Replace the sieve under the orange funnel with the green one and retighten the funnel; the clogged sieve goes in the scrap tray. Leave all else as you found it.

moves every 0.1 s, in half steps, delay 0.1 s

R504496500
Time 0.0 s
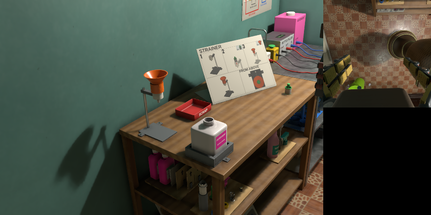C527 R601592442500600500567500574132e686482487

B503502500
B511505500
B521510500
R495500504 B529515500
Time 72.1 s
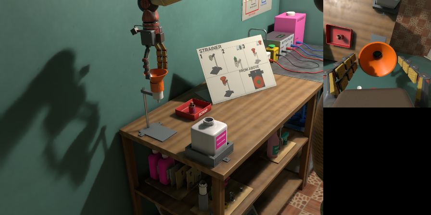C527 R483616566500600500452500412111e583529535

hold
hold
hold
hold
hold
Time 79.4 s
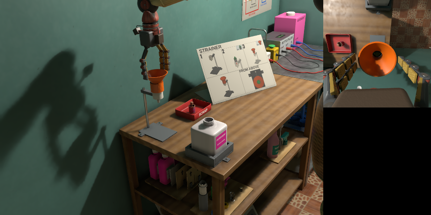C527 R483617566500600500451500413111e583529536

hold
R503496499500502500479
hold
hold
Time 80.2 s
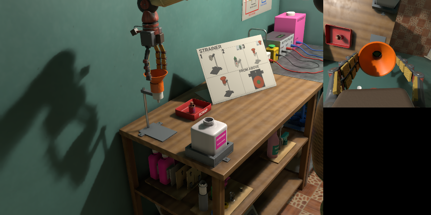C527 R483617565500600500452500412098e583530536

hold
hold
hold
R506498501500546500500
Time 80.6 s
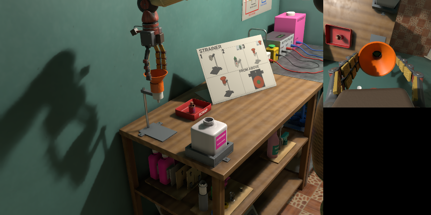C527 R483617566500600500448500415097e583530536

R506498501500594500500
R504498500500610500500
R504498500500608500500
R505498499500608500500
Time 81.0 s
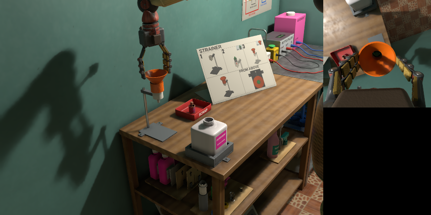C527 R483617566500600500405500470097e583529536

R505498499500610500500
R505498499500610500500
R505498499500608500500
R504498500500608500500
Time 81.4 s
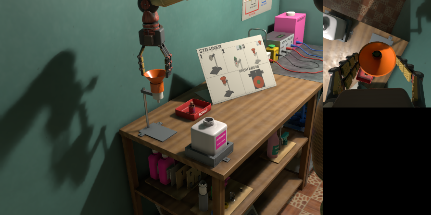C527 R483617566500600500414500551097e583529535

R504498500500608500500
R504498500500610500500
R504498500500610500500
R503498499500608500500
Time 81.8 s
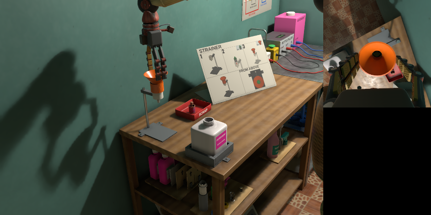C527 R483617566500600500491500600097e583530536

R503498499500608500500
R503498499500610500500
R503498499500610500500
R503498499502608501500
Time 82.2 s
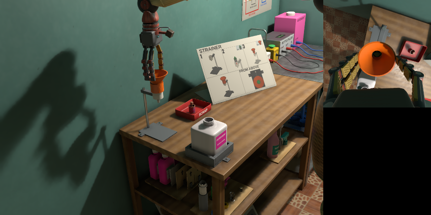C527 R483617565500600499568500573097e583530536

R503498499502608501500
R503498499502610501500
R503498502500610500500
R503498502500608500500
